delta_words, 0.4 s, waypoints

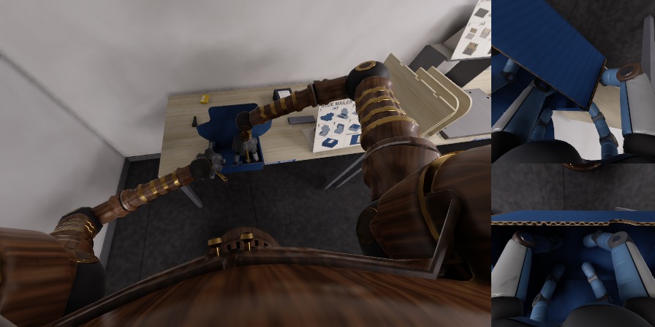R -4 791 493, -1 100 0, -80 0 61, 60, tips 0 -40 179, 40 -1 179, -1 40 179, -41 4 179. L -172 764 460, -2 79 61, -1 61 -79, 110, tips 0 51 179, 19 -1 179, 0 -78 178, -52 0 178. Base. Camera 812, 0 87 50, 100 0 0

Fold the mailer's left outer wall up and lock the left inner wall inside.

R right 1 down 15 tipaway 0 open 5t500498501i501504501m499501501r498497502 L left 1 down 11 away 1 tipnear 2 close 15t500508501i489505495m499513502r499500500 B500500500
